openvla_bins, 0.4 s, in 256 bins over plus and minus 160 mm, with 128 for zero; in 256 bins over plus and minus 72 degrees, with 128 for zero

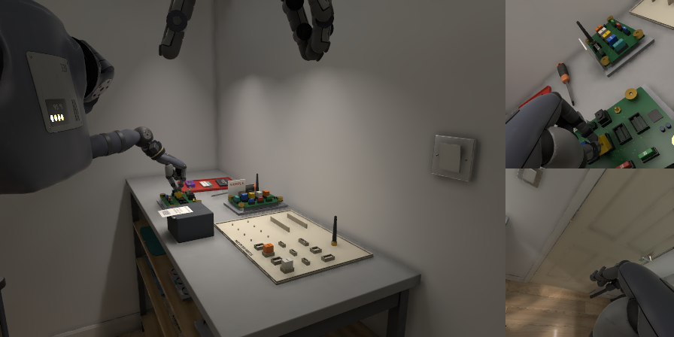R -9 -103 287, 0 98 22, 100 -2 6, 96, tips 15 -12 123, 21 106 124, 4 106 125, -13 107 122, -28 104 102. L -278 70 1270, 3 97 23, -90 12 -42, 0, tips 15 -41 123, 16 -54 126, 7 -44 68, -10 -41 60, -22 -40 55. Base. Camera 414, 0 -98 -21

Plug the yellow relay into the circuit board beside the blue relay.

128 128 128 128 128 128 255 128 128 128 128 128 128 128 128 128 128 128 128 128 128 128 133 131 131 128 128 128 0 128 125 127 129 131 127 128 128 128 128 128 128 128 128 128 128 128 128
